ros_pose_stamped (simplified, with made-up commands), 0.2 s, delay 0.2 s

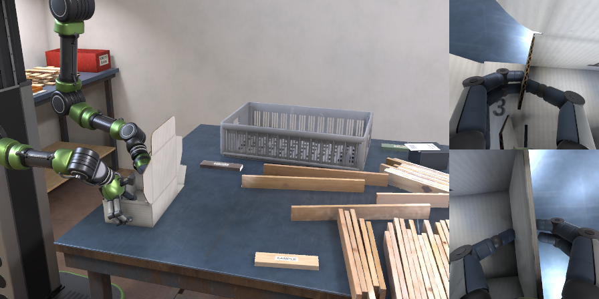R 489 -116 15, 46 3 -89, 13 -99 3, 28, tips 0 -20 127, 12 22 129, -12 28 130. L 489 120 21, 69 8 -72, 13 -99 2, 0, tips 0 6 127, 12 -7 129, -12 -9 131. Base. Camera 1251 -1221 717, -36 87 -34, 93 38 -1
right_pose: {position: {x: 0.4887, y: -0.1163, z: 0.0146}, orientation: {x: 0.969, y: 0.069, z: 0.238, w: 0.001}}
right_gripper: {position: 0.0282}
right_thumb: {thumb_x: 0.0000, thumb_y: -0.0205, thumb_z: 0.1272}
right_index: {index_x: 0.0115, index_y: 0.0221, index_z: 0.1295}
right_middle: {middle_x: -0.0115, middle_y: 0.0277, middle_z: 0.1296}
left_pose: {position: {x: 0.4890, y: 0.1196, z: 0.0208}, orientation: {x: -0.924, y: -0.063, z: -0.377, w: 0.017}}
left_gripper: {position: 0.0000}
left_thumb: {thumb_x: 0.0000, thumb_y: 0.0057, thumb_z: 0.1267}
left_index: {index_x: 0.0115, index_y: -0.0075, index_z: 0.1292}
left_middle: {middle_x: -0.0115, middle_y: -0.0092, middle_z: 0.1312}
base: {forward: 0.0000, left: 0.0000, turn_left: 0.000}

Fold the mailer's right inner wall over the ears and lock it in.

right_pose: {position: {x: 0.4890, y: -0.1183, z: 0.0125}, orientation: {x: 0.967, y: 0.064, z: 0.247, w: 0.000}}
right_gripper: {position: 0.0083}
right_thumb: {thumb_x: 0.0000, thumb_y: -0.0146, thumb_z: 0.1263}
right_index: {index_x: 0.0115, index_y: 0.0177, index_z: 0.1284}
right_middle: {middle_x: -0.0115, middle_y: 0.0234, middle_z: 0.1286}
left_pose: {position: {x: 0.4894, y: 0.1195, z: 0.0188}, orientation: {x: -0.925, y: -0.064, z: -0.375, w: 0.016}}
left_thumb: {thumb_x: 0.0000, thumb_y: -0.0066, thumb_z: 0.1177}
left_index: {index_x: 0.0115, index_y: 0.0034, index_z: 0.1235}
left_middle: {middle_x: -0.0115, middle_y: 0.0039, middle_z: 0.1230}
base: {forward: 0.0001, left: 0.0000, turn_left: 0.000}
